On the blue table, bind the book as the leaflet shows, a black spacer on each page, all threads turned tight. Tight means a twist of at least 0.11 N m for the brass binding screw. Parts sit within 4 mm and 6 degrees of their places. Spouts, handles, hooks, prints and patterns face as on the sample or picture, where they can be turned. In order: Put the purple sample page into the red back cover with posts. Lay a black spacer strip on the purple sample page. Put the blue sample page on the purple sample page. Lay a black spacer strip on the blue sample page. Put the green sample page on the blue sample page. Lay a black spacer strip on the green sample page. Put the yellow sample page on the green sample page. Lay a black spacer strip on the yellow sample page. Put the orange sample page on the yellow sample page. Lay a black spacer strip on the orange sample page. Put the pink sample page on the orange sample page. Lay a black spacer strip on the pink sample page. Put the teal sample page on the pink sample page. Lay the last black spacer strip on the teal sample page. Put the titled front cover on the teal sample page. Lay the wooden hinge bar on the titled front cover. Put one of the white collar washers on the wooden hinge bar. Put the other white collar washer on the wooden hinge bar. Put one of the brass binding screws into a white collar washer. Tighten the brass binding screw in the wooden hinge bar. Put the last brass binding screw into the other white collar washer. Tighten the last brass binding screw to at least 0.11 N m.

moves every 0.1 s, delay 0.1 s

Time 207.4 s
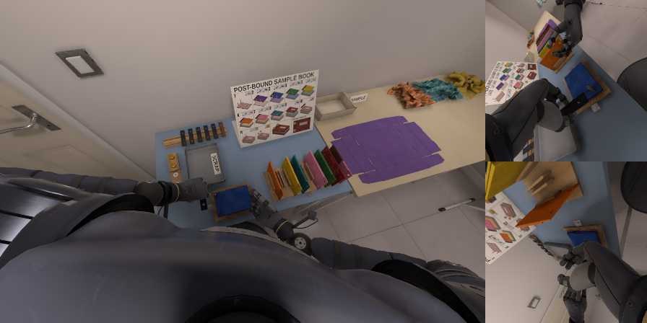C562 R511646295433469567481595525016t515531625i524562625m507562625r490540566l478539559e614607232 L464654292496599516404500474010t515471624i516436625m507456567r490458559l478460553e370568274 E513563

R503477535502473497500 L528504495
R508479537500475492500 L520509497
R511482533499480489500 L510507498e508514503
R512487528499485488500e510464539 L503503499
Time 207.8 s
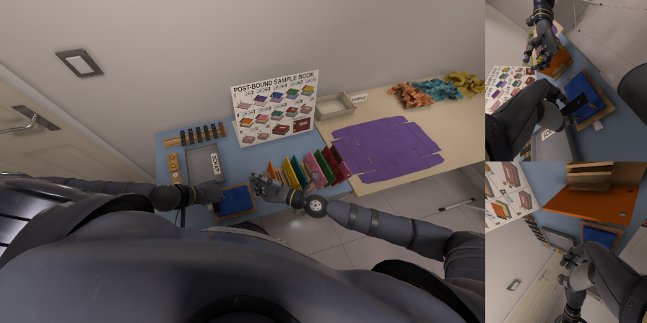C562 R512637308412472538478596519016t515531625i524562625m507562625r490540566l478539559e621596246 L474656290496599516404500474010t515471624i516436625m507456567r490458559l478460553e376583274 E513563

R514490526499487487500e506471527
R518491527498487484500e505467527
R524489529498487480500e504459531
R529492529498489476500e502459528 Lt501493499
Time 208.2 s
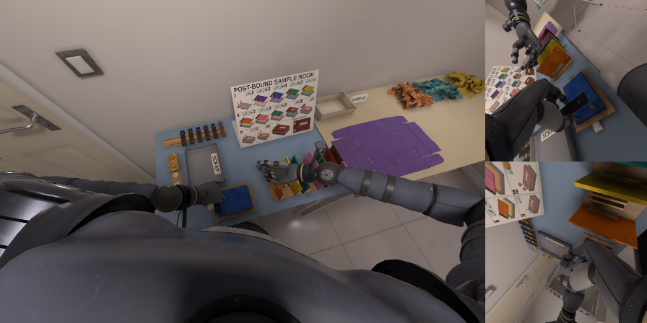C562 R519634319402494519497599515016t515531625i524562625m507562625r490540566l478539559e625581261 L475656290496599516404500474010t515471624i516436625m507456567r490458559l478460553e377585275 E513563

R531496526498490474500
R533498523499491473500
R534500520499493473500
R536502517499494473500
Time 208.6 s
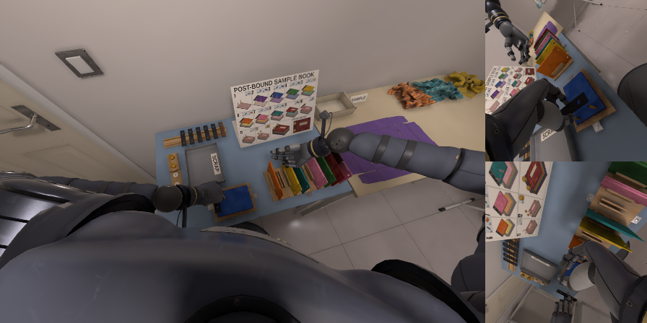C562 R533633329405532505532593515016t515531625i524562625m507562625r490540566l478539559e625565271 L475656289496599516404500474010t515471625i516436625m507456567r490458559l478460553e377584275 E513563

R538505515499494473500e492476517
R538506513500495473500e490475518
R538506512500496472500e489478517
R539506511500496472500
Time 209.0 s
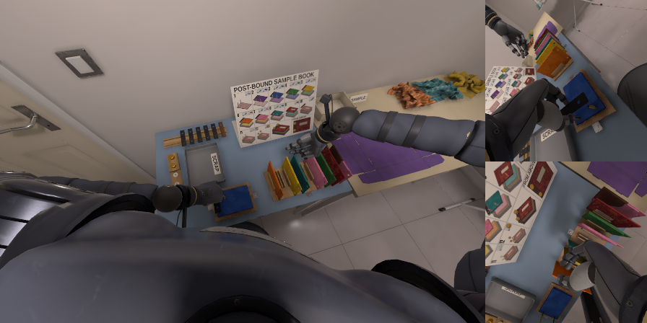C562 R550636335425566499565574518016t515531625i524562625m507562625r490540566l478539559e622553278 L475656289496599516404500474010t515471625i516436625m507456567r490458559l478460553e376584275 E513563

R538506510499496473500
R537508508499496473500
R536508508500496472500
R533507507500497472500e479492520
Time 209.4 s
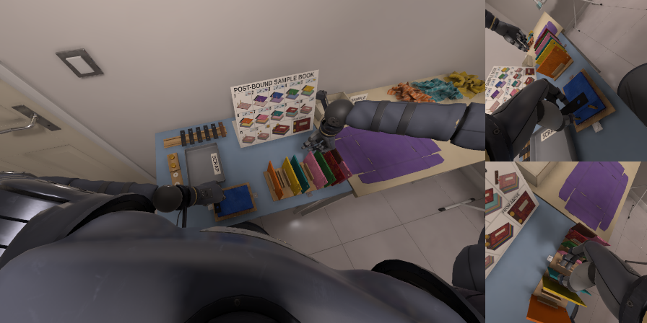C562 R568640340458591495588542522016t515531625i524562625m507562625r490540566l478539559e616548285 L475656290496599516404500474010t515471625i516436625m507456567r490458559l478460553e376584275 E513563

R530507506500497472500e480500519
R525509505500497473500e482514515
R520513503500498474500e483524513
R513514501500498478500e480524514
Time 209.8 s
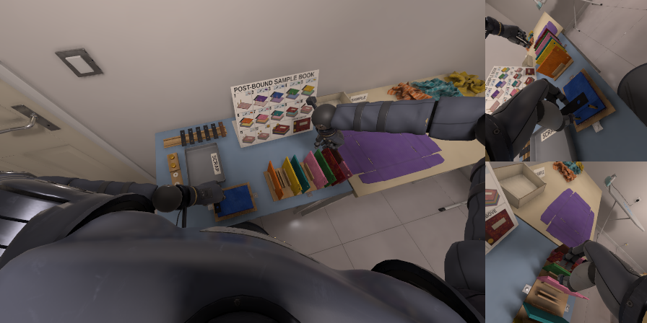C562 R583642343497600495597504525016t515531625i524562625m507562625r490540566l478539559e609548292 L475656289496599516404500474010t515471625i516436625m507456567r490458559l478460553e377584275 E513563

R505513501500498483500
R501510500500499490500
hold
hold
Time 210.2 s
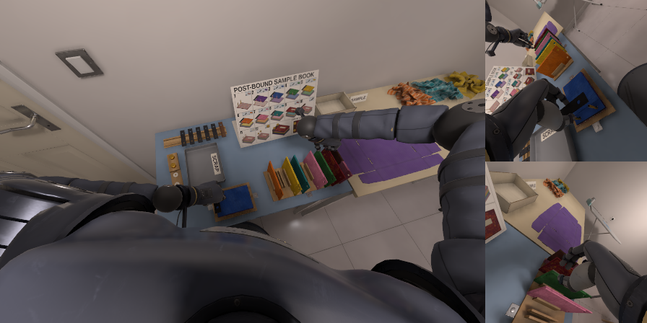C562 R586647343519598495595483527016t515531625i524562625m507562625r490540566l478539559e601556297 L475656289496599516404500474010t515471625i516436625m507456567r490458559l478460553e377584275 E513563

hold
hold
R500507499e501510498 L498506500501500496500
R499514499e503518495 L495512500501501491500
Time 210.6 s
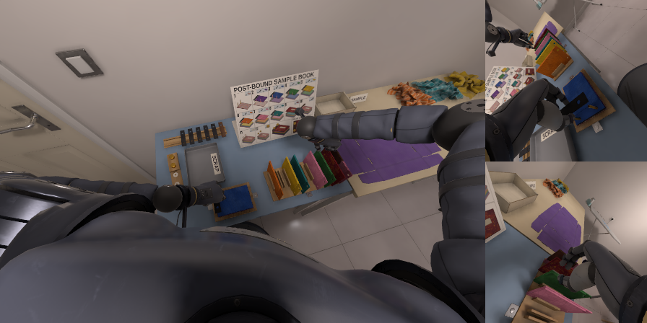C562 R586647343518598495595483527016t515531625i524562625m507562625r490540566l478539559e601556297 L475656290496599517404501474010t515471625i516436625m507456567r490458559l478460553e376584275 E513563

R500517498 L495516499502501489500
R500516499 L496516498503500489500
R500516500 L497514498503500491500
R500515499 L498512499502500493500
